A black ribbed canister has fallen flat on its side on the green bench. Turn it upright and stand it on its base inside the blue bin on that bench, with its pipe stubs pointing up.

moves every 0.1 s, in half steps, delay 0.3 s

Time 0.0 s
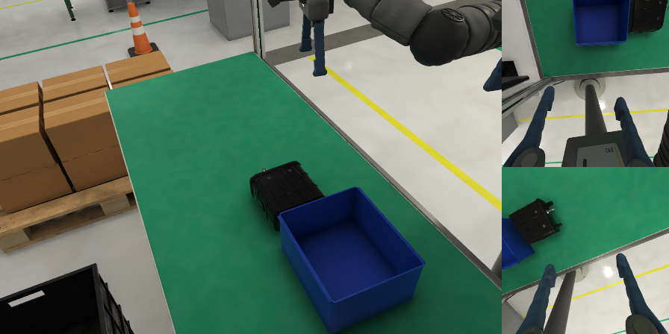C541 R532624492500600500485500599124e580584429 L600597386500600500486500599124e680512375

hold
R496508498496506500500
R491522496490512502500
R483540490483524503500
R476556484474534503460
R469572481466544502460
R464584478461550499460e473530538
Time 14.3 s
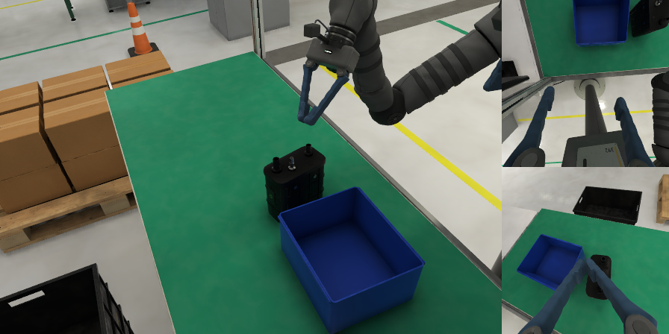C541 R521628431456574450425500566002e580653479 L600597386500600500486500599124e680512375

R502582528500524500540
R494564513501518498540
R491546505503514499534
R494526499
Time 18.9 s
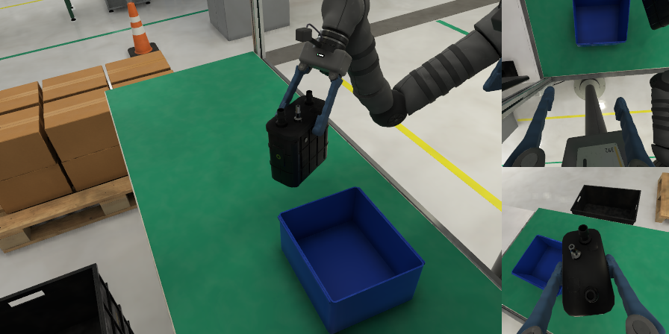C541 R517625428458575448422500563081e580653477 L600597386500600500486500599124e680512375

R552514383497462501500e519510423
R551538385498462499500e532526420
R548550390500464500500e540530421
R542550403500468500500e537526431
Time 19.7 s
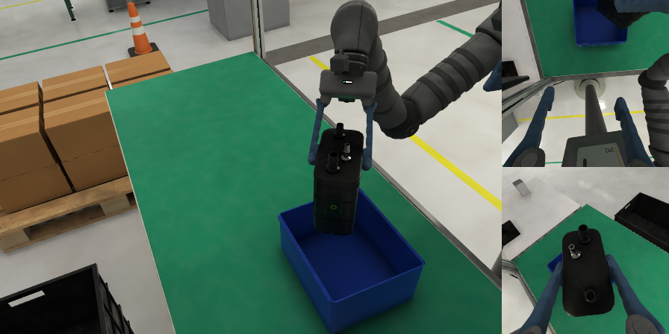C541 R533627391484574435403500523081e581648457 L600597386500600500486500599124e680512375

hold
R503496499
hold
hold
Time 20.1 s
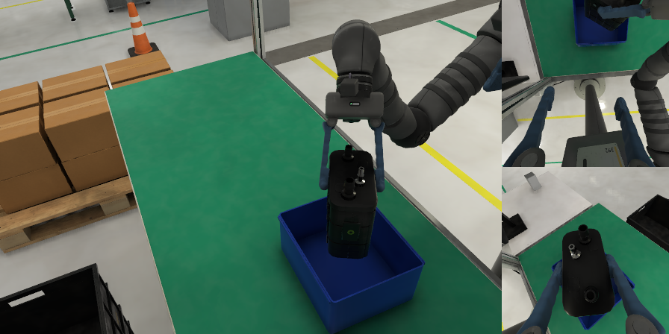C541 R536632383491574434401500514081e585650451 L600597386500600500486500599124e680512375

hold
R501518503
R499544502
R500574500
R500588500
R502596501
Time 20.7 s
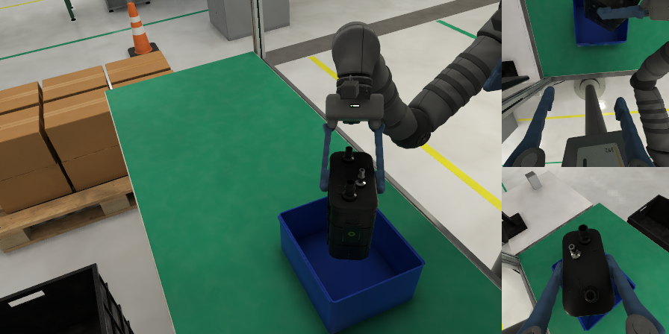C541 R536632383491574434401500513081e586651451 L600597386500600500486500599124e680512375

R501596503
R501588503
R501576503
R502558501
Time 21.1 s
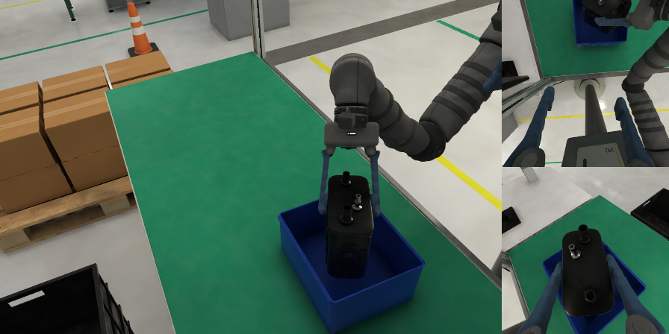C541 R536650383491574433401500513081e595660448 L600597386500600500486500599124e680512375

R501542503
R502526501
R501516503
hold
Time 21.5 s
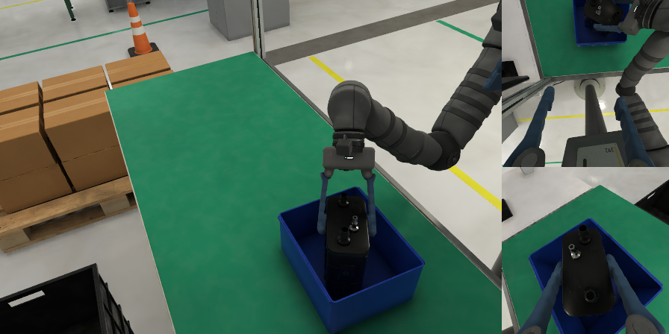C541 R536663383491574433401500513081e604666446 L600597386500600500486500599124e680512375

hold
hold
R500508500500500500521
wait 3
R501504498500500500500
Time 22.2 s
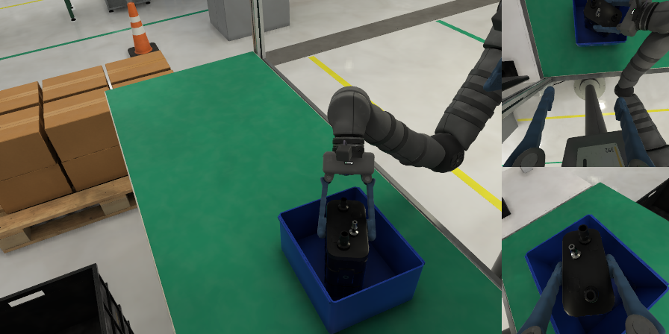C541 R536666383491574433401500514082e607667445 L600597386500600500486500599124e680512375

hold
R502486505
R502462514
R502434528500500500522
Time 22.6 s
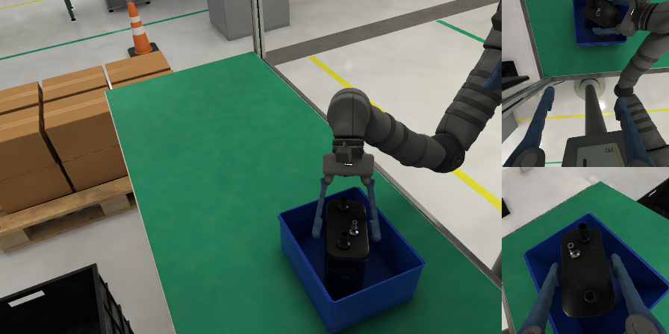C541 R536667383491574433401500514103e607668445 L600597386500600500486500599124e680512375

R505408540
R508394553
R510390562
R510400562
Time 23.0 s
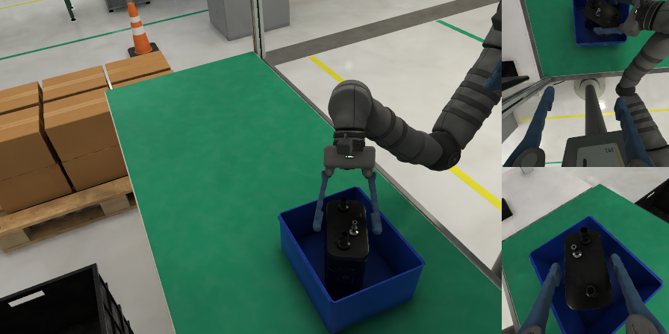C541 R537661385490574434401500514103e604667447 L600597386500600500486500599124e680512375

R509414555
R507440541
R503466521
hold
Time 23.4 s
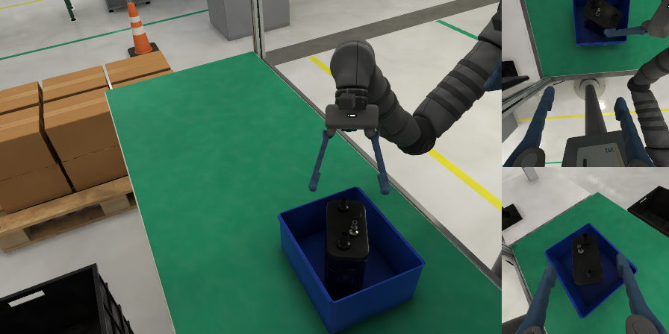C541 R538643395490574434401499514124e591661458 L600597386500600500486500599124e680512375

hold
hold
hold
hold
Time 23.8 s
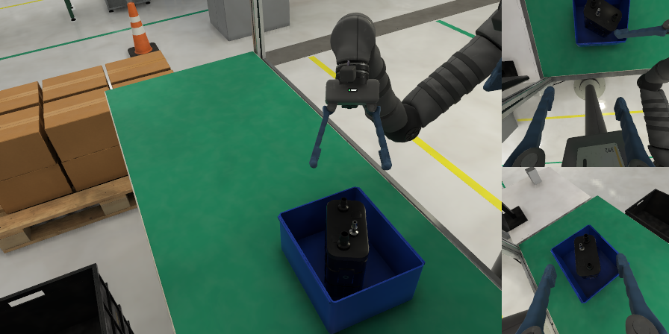C541 R539635400490574434401500514124e585656464 L600597386500600500486500599124e680512375

hold
hold
hold
hold
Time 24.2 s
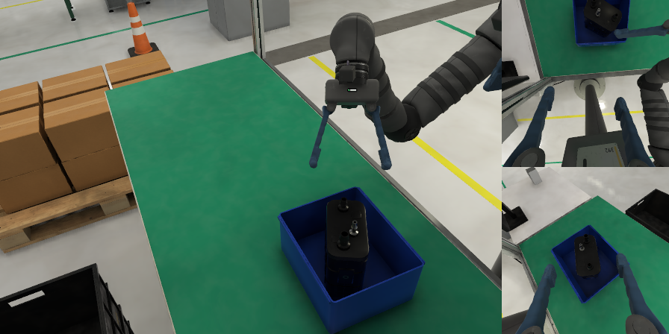C541 R539635400491574434401500514124e585656464 L600597386500600500486500599124e680512375

hold
hold
hold
hold
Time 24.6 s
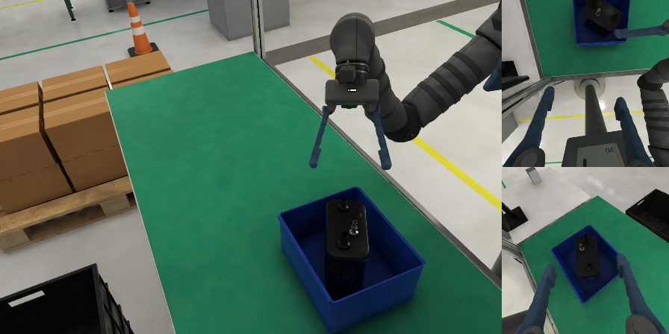C541 R539635400491574434401500514124e585656464 L600597386500600500486500599124e680512375

done
